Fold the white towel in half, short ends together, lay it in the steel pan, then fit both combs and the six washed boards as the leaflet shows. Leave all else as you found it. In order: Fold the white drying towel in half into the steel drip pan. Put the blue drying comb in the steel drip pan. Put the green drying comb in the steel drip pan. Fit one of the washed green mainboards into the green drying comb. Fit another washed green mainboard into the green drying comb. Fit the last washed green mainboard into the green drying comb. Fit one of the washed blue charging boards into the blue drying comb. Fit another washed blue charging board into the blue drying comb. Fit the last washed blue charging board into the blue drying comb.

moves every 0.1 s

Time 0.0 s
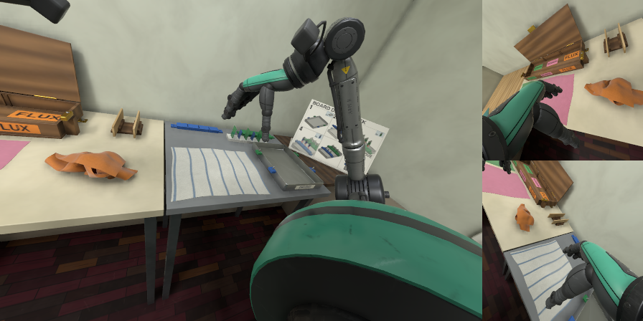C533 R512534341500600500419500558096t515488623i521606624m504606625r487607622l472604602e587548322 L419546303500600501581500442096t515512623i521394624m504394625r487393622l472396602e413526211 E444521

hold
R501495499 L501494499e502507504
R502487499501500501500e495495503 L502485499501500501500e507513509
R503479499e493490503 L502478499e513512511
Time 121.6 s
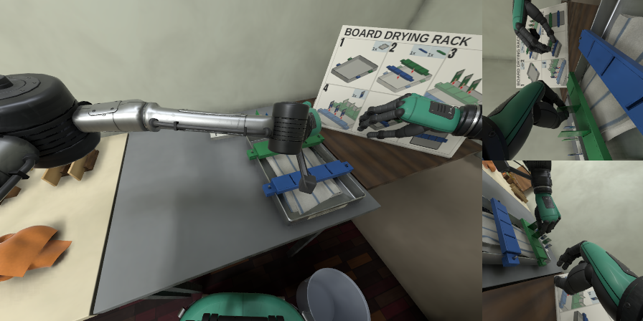C550 R579568333461579548422444529020t515529624i523564625m506564625r490540566l479539559e628533224 L532573338481571567408510463000t515459624i517449626m506454563r490457556l478458551e433533294 E501532

Lt500501500i500499500
Lt500501500
Lt500502499i499499499
Lt501502500i500498500
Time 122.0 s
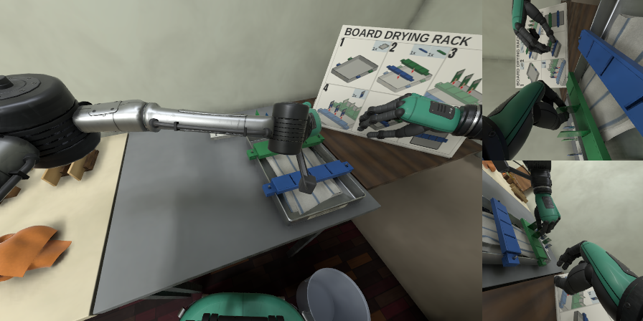C550 R579568333461579548422444529020t515529624i523564625m506564625r490540566l479539559e628533224 L532573338481572567407510463000t514462624i516447625m506454563r490457556l478458551e433533293 E501532

Lt501506500i499493500m500500502r500501502l500501501
Li499493500m500502506r500501504l501502505
Lt500503500m500501504l500501503
Lm500501506r500501506l501502505
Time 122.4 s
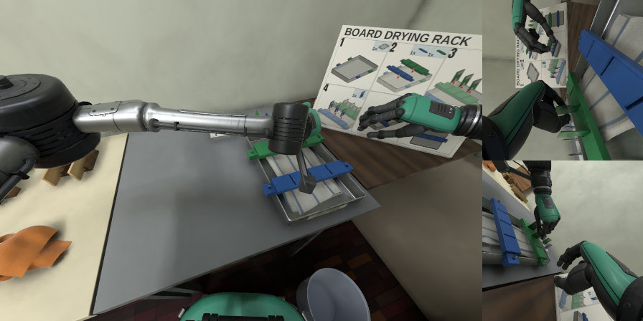C550 R579568333461579548422444529020t515529624i523564625m506564625r490540566l479539559e628533224 L531573338481572567407510463004t515467624i516440625m506456567r490459560l478459555e433533293 E501532

L500498500t500504500i499495500m500499504l501501504
L500495498r500501505
L501490496m500500502r500500502l500500502
L502483493m500500502r500500502
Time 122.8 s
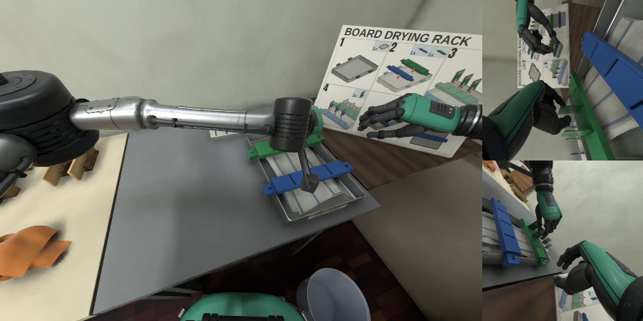C550 R579568333461579548422444529020t515529624i523564625m506564625r490540566l479539559e628533224 L532570337481571567408510463010t515471624i515436625m507455572r490460565l478461559e433532293 E501532

L500478495
L494476508m500500501
L486479523500501501500m500501501
L477487534500504502500e478491495
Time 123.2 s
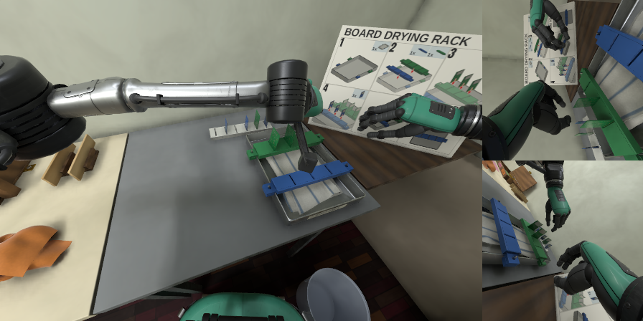C550 R579568333461579548422444529020t515529624i523564625m506564625r490540566l479539559e628533224 L529562341481571568407510464010t515471624i515436625m507456573r490460566l478461559e431528293 E501532

L472496538500508502500
L471504538500508502500
L472513535500507501500
L475523532
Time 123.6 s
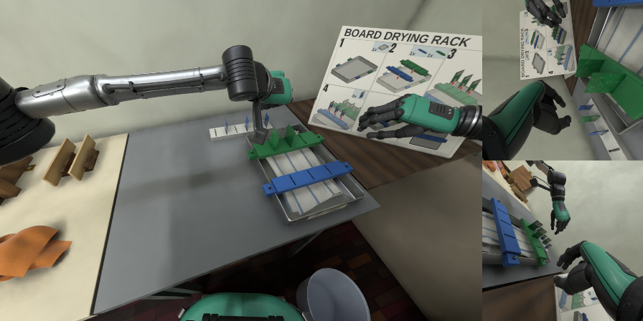C550 R579568333461579548422444529020t515529624i523564625m506564625r490540566l479539559e628533224 L516564359487571569403507475010t515471624i515436625m507456574r490460566l478461559e421529290 E501532

L480528526500501500500
L488521515
L495510506
hold
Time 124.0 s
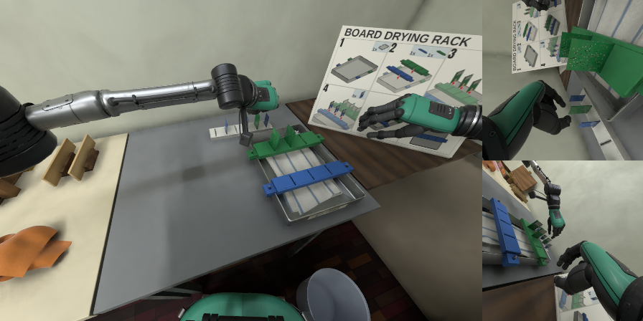C550 R579568333461579548422444529020t515529624i523564625m506564625r490540566l479539559e628533224 L511572364487571569403506475010t515471624i515436625m507456574r490460566l478461559e418533290 E501532

L499501500
hold
L500500500
hold
hold
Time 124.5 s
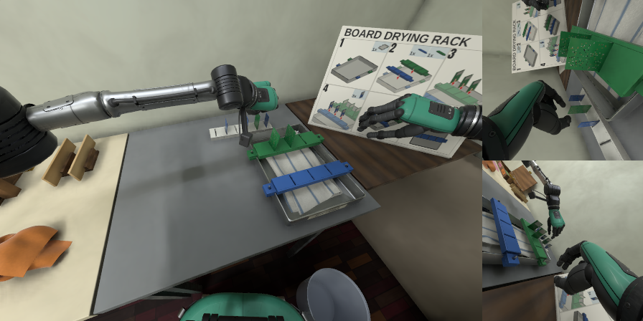C550 R579568333461579548422444529020t515529624i523564625m506564625r490540566l479539559e628533224 L511572364487571569403507475010t515471624i515436625m507456574r490460566l478461559e418533290 E501532

L500504502
L500509504
L499514506
L499517508t500499500i500502500
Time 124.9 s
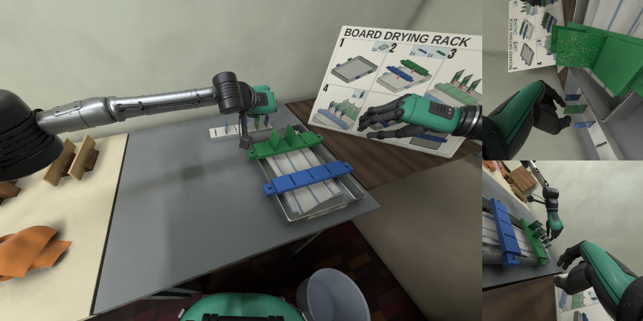C550 R579568333461579548422444529020t515529624i523564625m506564625r490540566l479539559e628533224 L511577367487571569403506475010t515471624i515436625m507456574r490460566l478461559e419535290 E501532

L499515507t500496500i500504500e503505501
L500511505e502503501
L499505503i500504500e501502500
Lt500497500i500504500e500501500
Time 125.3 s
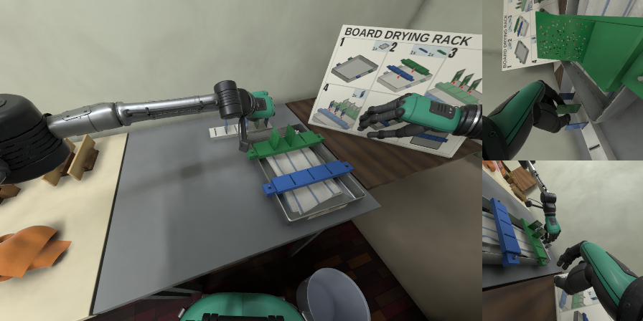C550 R579568333461579548422444529020t515529624i523564625m506564625r490540566l479539559e628533224 L511581368487571569403506475004t515467624i516440625m507456574r490460566l478461559e420537290 E501532

Li501504500
Lt500497500i501505500
Lt500497500i501505500
Lt500497500i500505500
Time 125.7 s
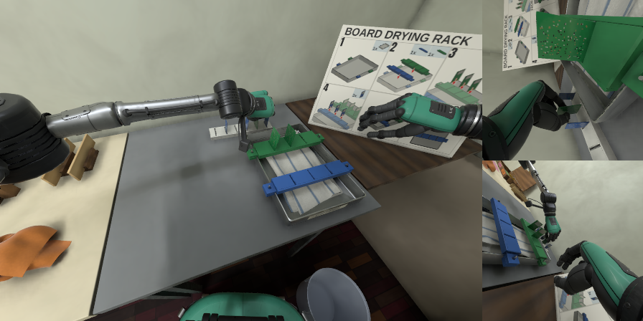C550 R579568333461579548422444529020t515529624i523564625m506564625r490540566l479539559e628533224 L511581368487571569403506475000t515464624i517446626m507456574r490460566l478461559e420537290 E501532

Lt500497501i500504500
Lt500497501
Lt500496499i501506498
Lt502485494i503517493m500500498r500500497l501500498
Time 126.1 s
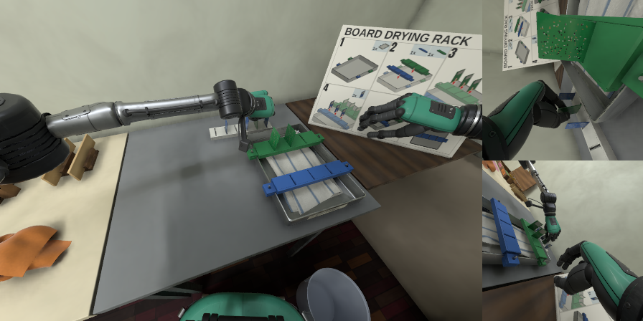C550 R579568333461579548422444529020t515529624i523564625m506564625r490540566l479539559e628533224 L511581368487571569403507475000t515462625i517449626m507456574r490460566l478461559e420537290 E501532

Lt503476488i505525487m500500497
Lt503473487i505526486m500500497r500500497l501500497
Lt504473487i505526486m500500497r500500497
L501496499m500500497r500500497l501500498
L501490499m500500497r500500497l500500498
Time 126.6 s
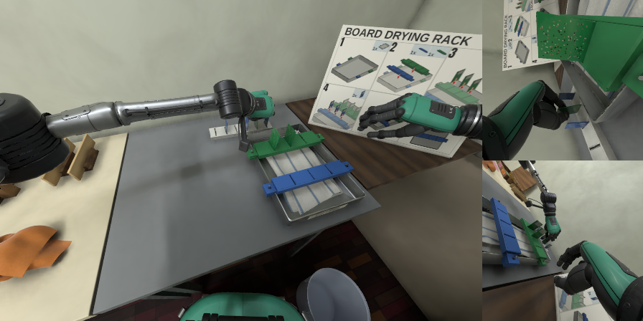C550 R579568333461579548422444529020t515529624i523564625m506564625r490540566l479539559e628533224 L511580368487571569403506475000t515461624i517450625m507456569r490460562l479461556e420537290 E501532

L500479500t504474488m500500497r500500497l500500498
L501469499
L505461495m500500497r500499497l500499498
L512457490e506477501
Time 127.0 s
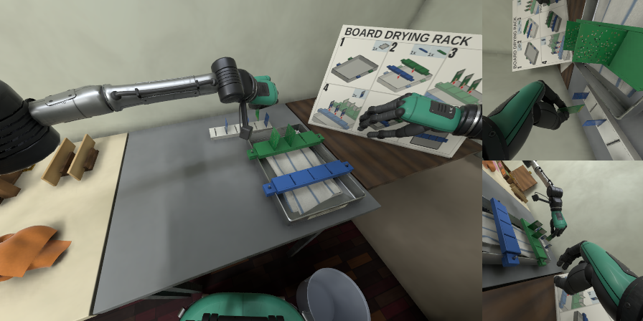C550 R579568333461579548422444529020t515529624i523564625m506564625r490540566l479539559e628533224 L511570368487571569403507475000t515461624i517450625m507456566r490460559l479461554e420531290 E501532

L520459483e511477502
L528465477m500499498r500499499l500499499e516481503
L533477472498498497500e520488504
L537487470495496494500e525494505
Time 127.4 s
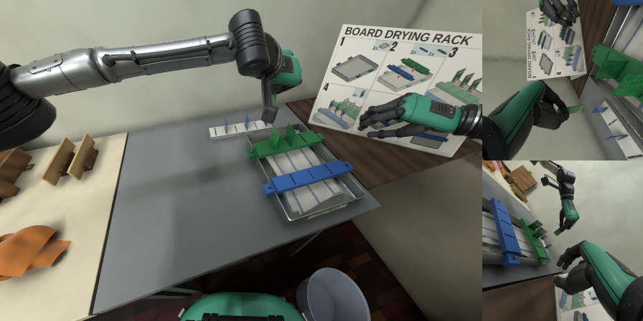C550 R579568333461579548422444529020t515529624i523564625m506564625r490540566l479539559e628532224 L523553358488572568404508474000t515461624i517450625m507455563r490458557l478459552e426523291 E501532

L539494468494496493500t505474488i505525487r499499499l500499499e527498505
L538500468494496494500e527501504
L530512475496497495500e521505503
L520523483498498497500
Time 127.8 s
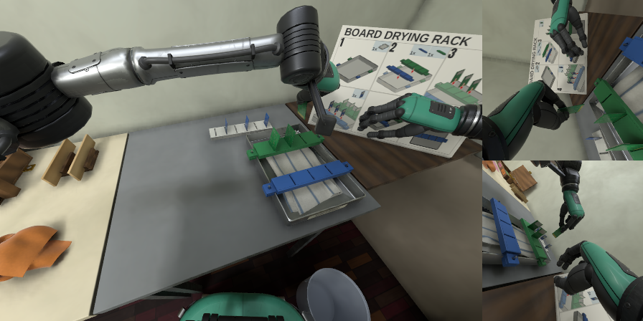C550 R579568333461579548422444529020t515529624i523564625m506564625r490540566l479539559e628533224 L539555346491578562406515468000t515461624i517450625m507455563r490458556l478458551e437523293 E501532

L511532490
L506533495
L502524498500500499500
L500511499
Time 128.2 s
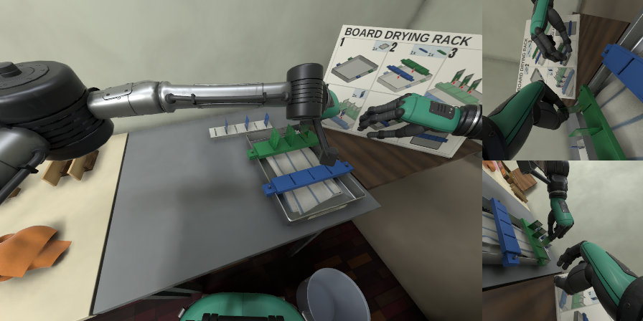C550 R579568333461579548422444529020t515529624i523564625m506564625r490540566l479539559e628533224 L542567343491579561407515467000t515461624i517450625m507455563r489458556l478458551e440530294 E501532

L499503500
L500501500
L500501500
hold
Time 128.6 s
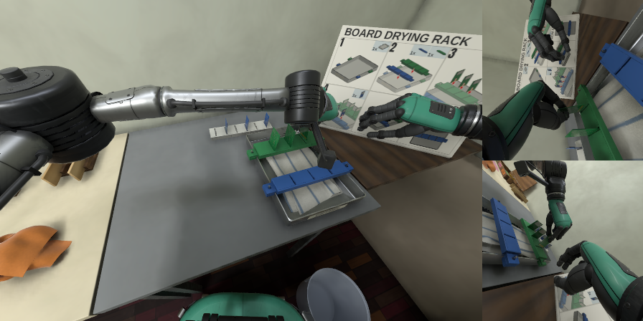C550 R579568333461579548422444529020t515529624i523564625m506564625r490540566l479539559e628533224 L542568343492579561407516467000t515461624i517450625m507455563r489458556l478458551e440531294 E501532

hold
hold
L501499500499499502500
L502500499497498505500t506473487r500499500
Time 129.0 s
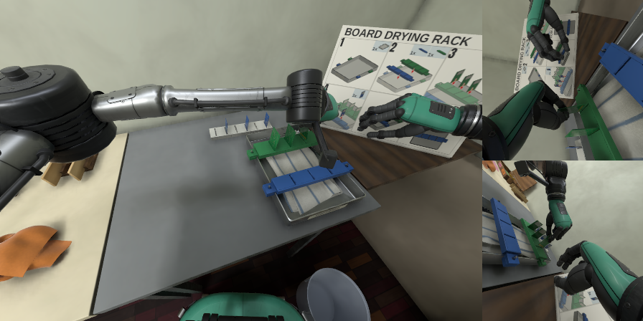C550 R579568333461579548422444529020t515529624i523564625m506564625r490540566l479539559e628533224 L542569343489579560407513466000t515461624i517450625m507455563r489458556l478458551e440531294 E501532

L504500499495497507500
L505500499495496508500
L504501499496497506500
L502502499498499503500
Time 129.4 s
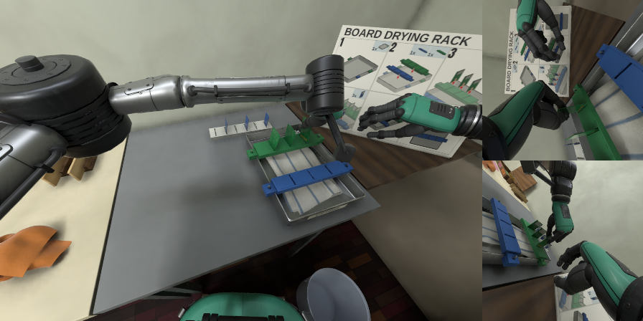C550 R579568333461579548422444529020t515529624i523564625m506564625r490540566l479539559e628533224 L544570342479582554408502461000t515461624i517450625m507455563r490457556l478458551e447528294 E501532

L500502500
L499502501
L499501502
L499500503
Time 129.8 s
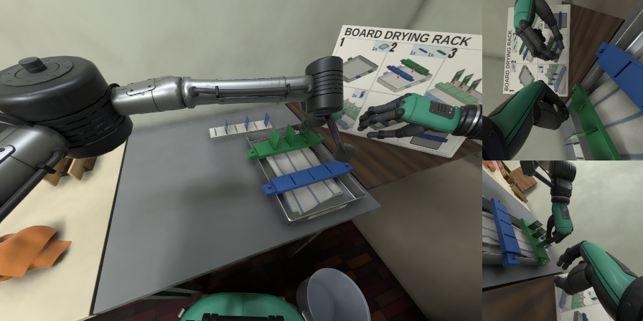C550 R579568333461579548422444529020t515529624i523564625m506564625r490540566l479539559e628533224 L543570343479582554408502461000t515461624i517450625m507455563r490457556l478458551e448528294 E501532

L499500502502500500500
L500502499504500501500
L501503497505500502500e503496500
L501504496506500502500
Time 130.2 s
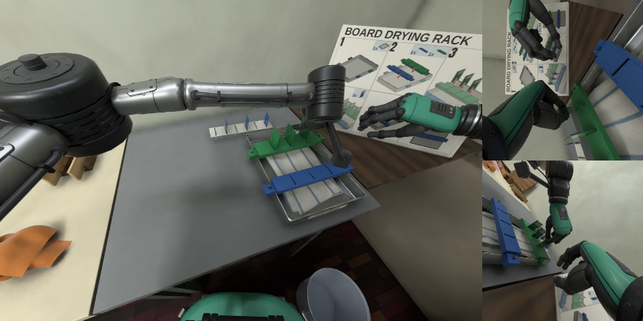C550 R579568333461579548422444529020t515529624i523564625m506564625r490540566l479539559e628532224 L544571343477578558408502461000t515461624i517450625m507455563r490457556l478458551e448528294 E501532

L501504495506500502500
L501505496505500502500
L501504497504500502500
L500502498503500501500
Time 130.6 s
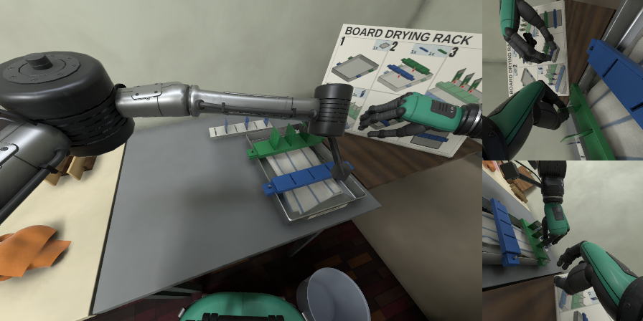C550 R579568333461579548422444529020t515529624i523564625m506564625r490540566l479539559e628532224 L544572341475573564408503461000t515460623i517450625m507455563r490457556l478458551e449528294 E501532

L500501499
hold
hold
Lt505481492i503518492
Lt502494498i501505498
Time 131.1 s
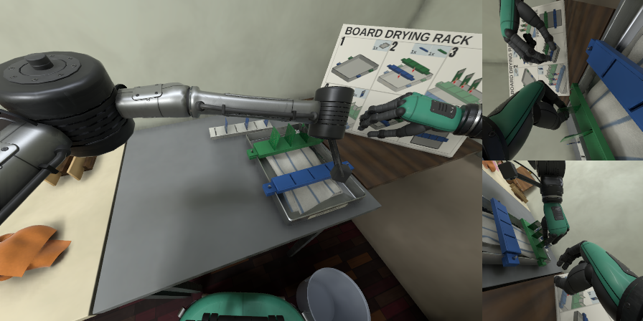C550 R579568333461579548422444529020t515529624i523564625m506564625r490540566l479539559e628532224 L544572341475572565408503461000t515461624i517450625m507455563r490457556l478458551e449528294 E501532

Lt500501500i500499500
Lt500501500i499499500
Lt500502500i499499500
Lt500502500i499498500
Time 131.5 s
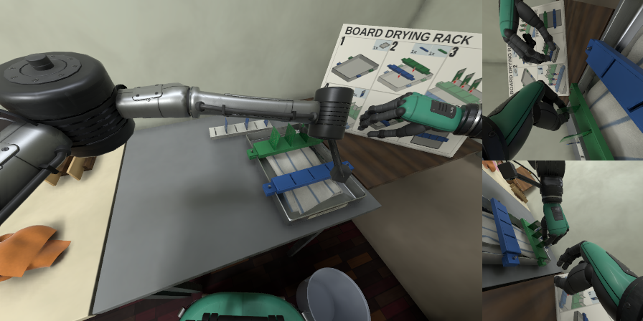C550 R579568333461579548422444529020t515529624i523564625m506564625r490540566l479539559e628532224 L544572341475573564408503461000t514463624i516448626m507455563r490457556l478458551e449528294 E501532

Lt500505500i499493499m500500502r500501502l500501501
Lt501505500i499492499m500501505r500502503l501502503
Lt501503500i499494500m500503506r501503504l501502506
Lt501500501m500501506r500501506l500501504
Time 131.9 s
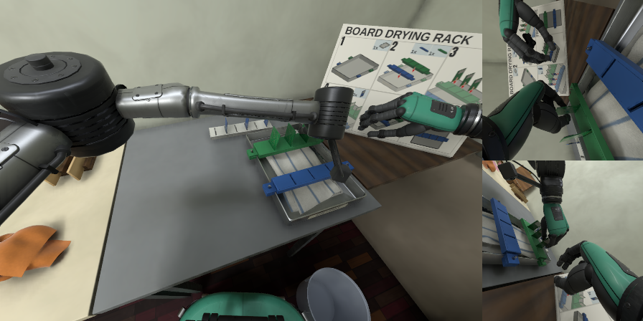C550 R579568333461579548422444529020t515529624i523564625m506564625r490540566l479539559e628532224 L544572341475573564408503461004t515468624i516440625m507457568r490460560l478460555e449528294 E501532

Lt500503501i499495501m500499504l500500502
L500495498m499499504r500500504l500500502
L501490496
L502483493r500500502
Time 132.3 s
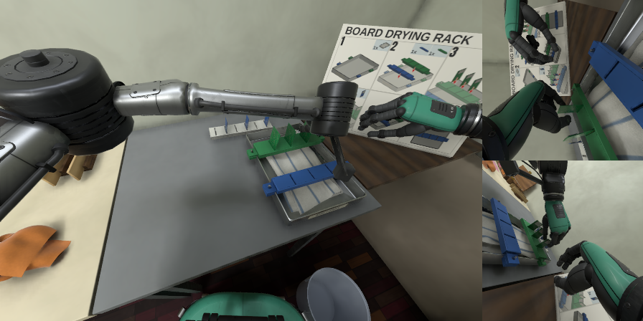C550 R579568333461579548422444529020t515529624i523564625m506564625r490540566l479539559e628532224 L544570340475573564408503461009t515470625i515436626m506456573r490460565l478460558e449527294 E501532

L499478494m500500501l501500501
L487476503m500500501r500500501l501500501
L473479514e474489499
L461487517500502499500l500501501e460493498
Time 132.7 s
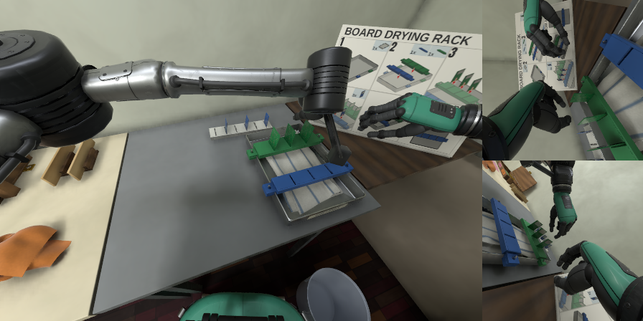C550 R579568333461579548422444529020t515529624i523564625m506564625r490540566l479539559e628533224 L537561343476572565408503462009t515471625i515436626m506456574r490460566l479460559e444523294 E501532

L453493516501505499500e450500496
L449499514501506499500e445504492
L449500514501506499500e445504487
L449502513501506499500e448504483
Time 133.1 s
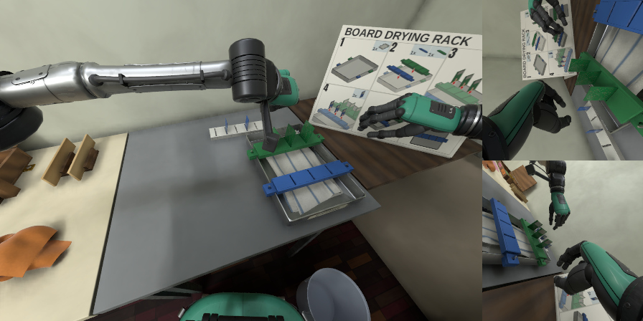C550 R579568333461579548422444529020t515529624i523564625m506564625r490540566l479539559e628533224 L518560348482571568405505469009t515471625i515436626m506457574r490460566l478461559e421524290 E501532

L450505513501505499500
L453511512500503499500
L456519512500502499500
L458526511
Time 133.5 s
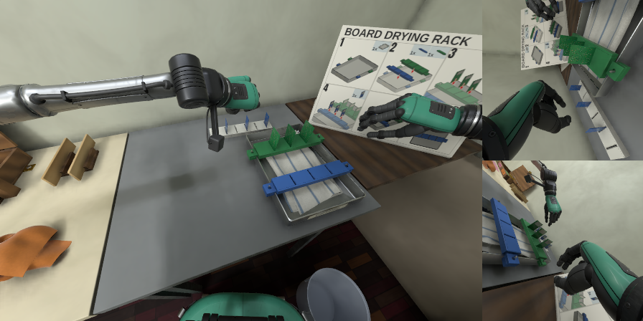C550 R579568333461579548422444529020t515529624i523564625m506564625r490540566l479539559e628533224 L495566354488571570403507475009t515471625i515436626m506457574r490460566l478461559e403528281 E501532

L462527510
L474520507e486505489
L486511504
L495504502
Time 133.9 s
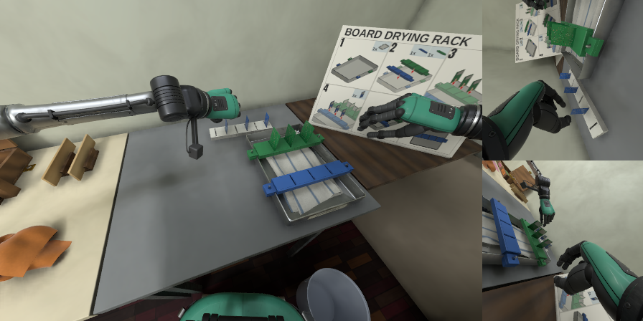C550 R579568333461579548422444529020t515529624i523564625m506564625r490540566l479539559e628533224 L486574357488571570403507475009t515471625i515436626m506457574r490460566l478461559e396531276 E501532

hold
hold
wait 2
L500504502
L499509505
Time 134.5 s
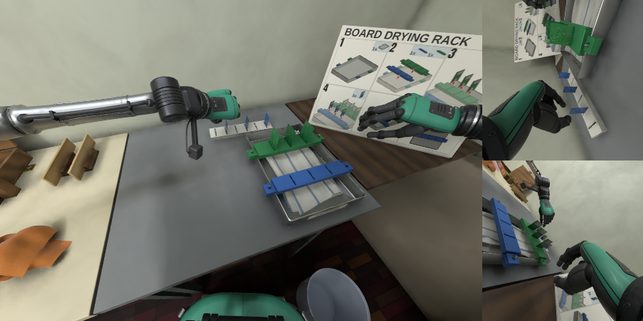C550 R579568333461579548422444529020t515529624i523564625m506564625r490540566l479539559e628533224 L485575358487571570403507475009t515471625i515436626m506457574r490460566l478461559e396532276 E501532

L498515508
L498518509t500496500i500504500
L499516508t500494500i501506500
L499511506t500494500i501506500
